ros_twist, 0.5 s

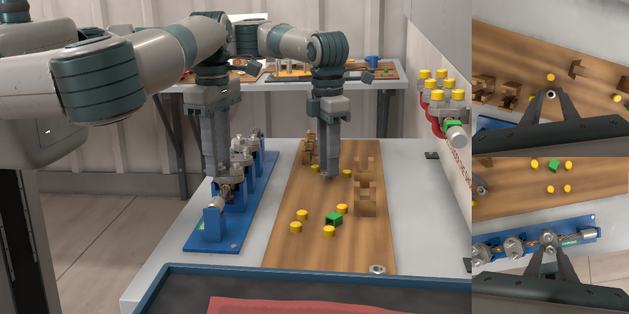R 505 -70 91, 0 0 -100, -27 -96 0, 32. L 698 121 26, 0 0 -100, 47 -88 0, 38. Camera 818 -1006 447, -27 91 -33, 96 26 -6

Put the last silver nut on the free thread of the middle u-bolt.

right_twist: {linear: {x: 0.056, y: -0.033, z: 0.077}, angular: {x: 0.00, y: 0.00, z: -0.02}}
right_gripper: {position: 0.032}
left_twist: {linear: {x: -0.001, y: 0.000, z: -0.011}, angular: {x: 0.00, y: 0.01, z: 0.00}}
left_gripper: {position: 0.000}
